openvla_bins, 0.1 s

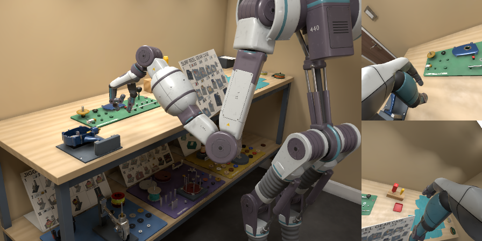R 165 -631 1653, -3 93 37, -43 -35 83, 119, tips 21 -14 152, 30 130 154, 6 130 155. L -240 -55 1415, -3 93 38, 99 7 -8, 13, tips 21 -34 153, 23 -82 155, 9 -54 93. Base. Camera 584, 3 -93 -37

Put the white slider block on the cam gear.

128 128 128 128 128 128 255 128 128 128 128 128 128 128 128 128 124 128 132 128 116 123 29 128 128 128 128 128 128 128 128 128 128 128 128
